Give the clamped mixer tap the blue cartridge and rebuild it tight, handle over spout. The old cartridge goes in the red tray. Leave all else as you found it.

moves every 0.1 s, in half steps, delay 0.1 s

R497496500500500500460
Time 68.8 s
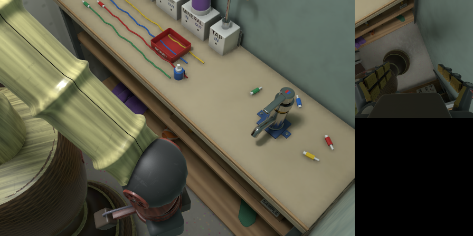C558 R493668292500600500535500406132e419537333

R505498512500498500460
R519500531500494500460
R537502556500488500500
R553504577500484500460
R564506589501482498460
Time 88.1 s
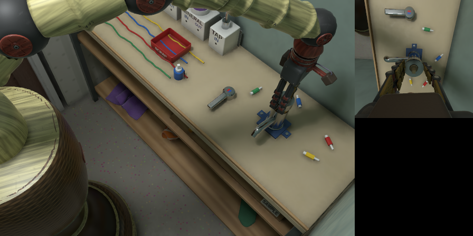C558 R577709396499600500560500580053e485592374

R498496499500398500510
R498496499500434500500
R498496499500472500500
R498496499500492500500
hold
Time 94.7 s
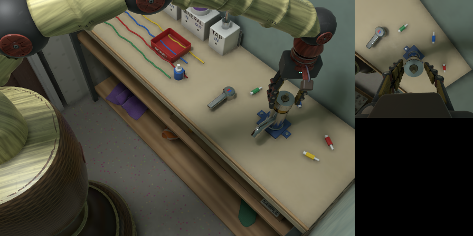C558 R577709396500600500600500491063e485591374

R497496497500606500500
R497498497502606501500
R497498500502606501500
R498496499500606500500
R498496499500606500500
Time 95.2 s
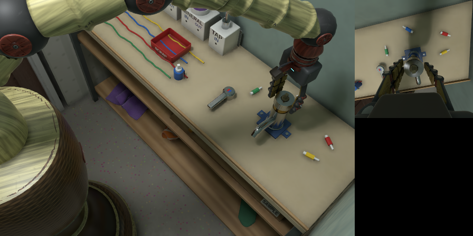C558 R577709396500600500545500411063e485591374

R497496497500606500500
R497496497500606500500
R497496500500606500500
R497496500500606500500
R498496499501606498500
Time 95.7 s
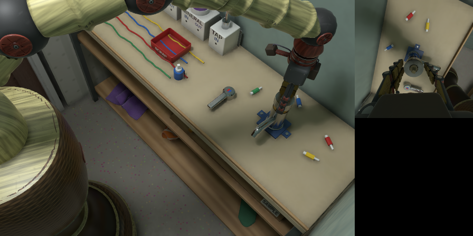C558 R577709396499600500448499415063e485592374

R498496499501606498500
R497496497500606500500
R496496499500606500500
R497496500500606500500
R498496499500606500500
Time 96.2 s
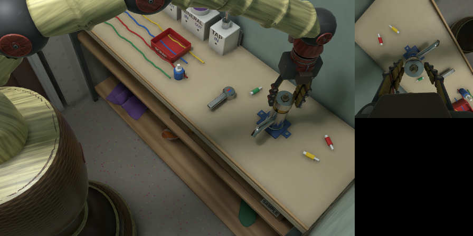C558 R577709396500600500400500499063e485591374

R498498499501606498460
R498496499501606498460
R496496499500598500460
R496498499500564500500
R498498499500528500500
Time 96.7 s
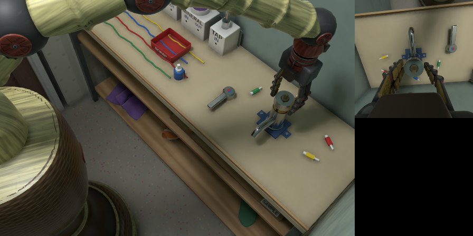C558 R577709396500600500441500581061e485591374

R498496499500510500460
R498496499500502500490
R498496499500500500490
R498496499500500500490
hold
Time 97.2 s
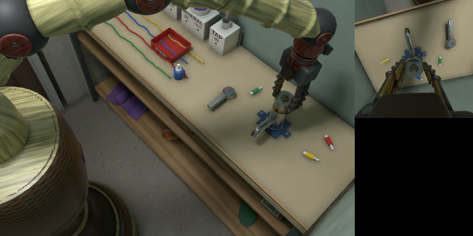C558 R577709396499600500447500585053e485592374

hold
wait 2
R498496499501454498500
R498496499501408498500
R498496499500394500500
R498496499500394500500
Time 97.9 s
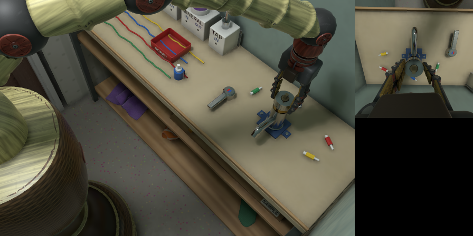C558 R577709396500600500422500562053e485591374

R498496499500394500500
R498496499500392500500
R498496499500392500500
R498496499500394500500
R498496499500394500500
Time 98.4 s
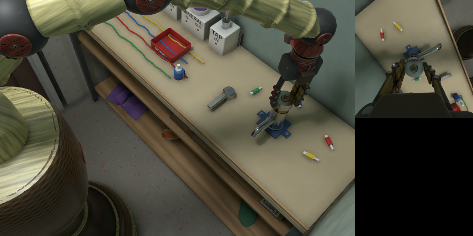C558 R577709396500600500406500466053e485591374

R498496499500392500500
R498496499500392500500
R498496499500394500500
R498496499500394500500
R498496499500392500500
